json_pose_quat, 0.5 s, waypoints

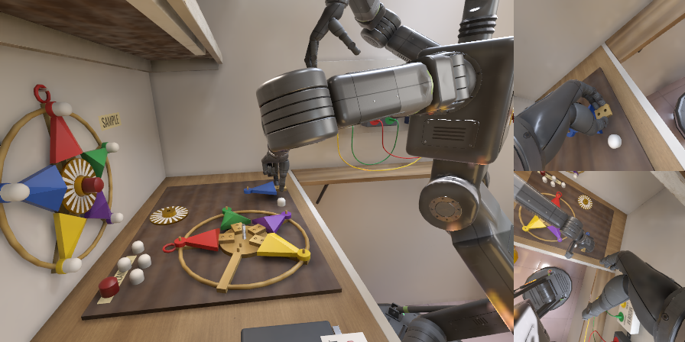R 271 155 1271, -33 -24 -91, 78 48 -40, 96, tips 15 -12 123, 21 106 124, 4 106 125, -13 107 122, -28 104 102. L 380 258 911, 0 0 -100, -79 61 0, 21, tips 15 -29 124, 24 -65 125, 6 -66 125, -10 -41 59, -21 -40 53. Base. Camera -117 823 1211, 69 -65 -31, -69 -72 -4
{"right": {"position": [0.271, 0.155, 1.271], "rotation": [0.088, -0.473, -0.856, 0.188], "gripper": 0.096, "thumb": [0.015, -0.012, 0.123], "index": [0.021, 0.106, 0.124], "middle": [0.004, 0.106, 0.125], "ring": [-0.013, 0.107, 0.122], "little": [-0.028, 0.104, 0.102]}, "left": {"position": [0.380, 0.258, 0.911], "rotation": [0.002, 0.439, -0.898, 0.000], "gripper": 0.021, "thumb": [0.015, -0.029, 0.124], "index": [0.024, -0.065, 0.125], "middle": [0.006, -0.066, 0.125], "ring": [-0.010, -0.041, 0.059], "little": [-0.021, -0.040, 0.053]}, "base": [0.000, 0.000, 0.000]}

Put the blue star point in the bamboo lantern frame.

{"right": {"position": [0.270, 0.155, 1.271], "rotation": [0.087, -0.473, -0.856, 0.188]}, "left": {"position": [0.350, 0.325, 0.952], "rotation": [0.002, 0.569, -0.822, 0.000], "gripper": 0.006, "thumb": [0.016, -0.045, 0.119], "index": [0.023, -0.057, 0.123], "middle": [0.006, -0.059, 0.123], "ring": [-0.011, -0.042, 0.056], "little": [-0.021, -0.041, 0.051]}}
